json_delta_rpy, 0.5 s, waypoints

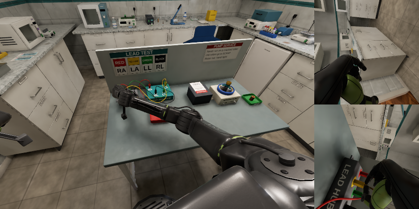R 708 -95 72, 66 -54 -51, 63 78 -1, 0, tips 16 35 107, 19 53 107, 7 45 63, -10 42 56, -22 42 51. L 515 375 202, 18 68 -71, -97 25 0, 47, tips 15 -4 123, 15 -89 124, 6 -43 74, -10 -40 66, -22 -39 59. Base. Camera 93 -31 557, 64 -30 -71, -42 -91 0

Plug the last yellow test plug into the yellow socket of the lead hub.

{"right": {"position": {"x": -0.6, "y": -3.0, "z": -11.1}, "rotation": {"roll": -0.2, "pitch": 1.1, "yaw": -0.4}, "thumb": {"thumb_x": 3.7, "thumb_y": 17.9, "thumb_z": -11.1}, "index": {"index_x": 3.6, "index_y": -16.3, "index_z": -10.1}, "middle": {"middle_x": 0.0, "middle_y": 0.0, "middle_z": -0.1}, "ring": {"ring_x": -0.2, "ring_y": 0.5, "ring_z": -0.2}, "little": {"little_x": 0.3, "little_y": 0.1, "little_z": -0.2}}, "left": {"position": {"x": 1.0, "y": -0.4, "z": -0.3}, "rotation": {"roll": 0.1, "pitch": 0.1, "yaw": 0.0}, "thumb": {"thumb_x": 0.0, "thumb_y": 0.1, "thumb_z": 0.0}, "index": {"index_x": 0.1, "index_y": -0.1, "index_z": -0.3}, "middle": {"middle_x": 0.0, "middle_y": 0.0, "middle_z": 0.1}, "ring": {"ring_x": -0.1, "ring_y": 0.0, "ring_z": -0.1}, "little": {"little_x": 0.3, "little_y": 0.0, "little_z": 0.0}}, "base": {"forward": 0.0, "left": -0.2, "turn_left": 0.0}}
